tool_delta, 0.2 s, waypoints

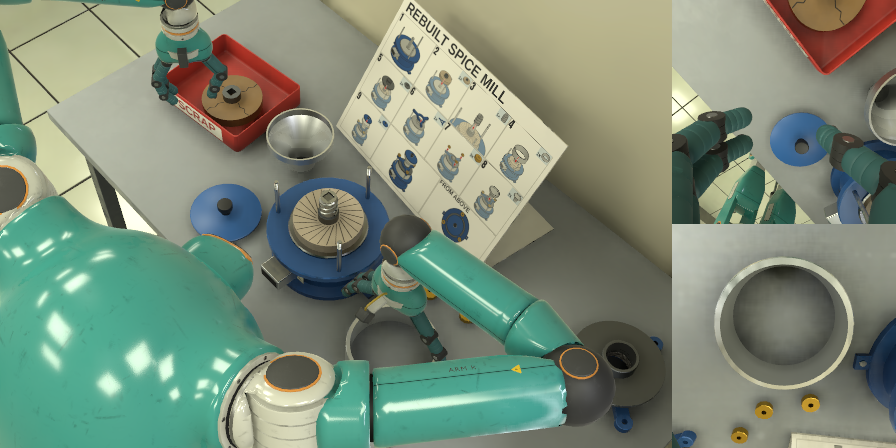R 104 1270 691, -1 100 -1, -71 0 70, 126, tips 0 -94 133, 12 93 134, -12 93 134. L -236 1179 1095, 0 100 1, 100 0 7, 49, tips 0 34 145, 12 -32 147, -12 -32 146. Base. Camera 1382, 1 82 57, 100 -1 0

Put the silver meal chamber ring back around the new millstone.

R500500519500499501500t500500500i500500500m500500500 L501500499500500501501t500501500i500500499m500499500 B500500500
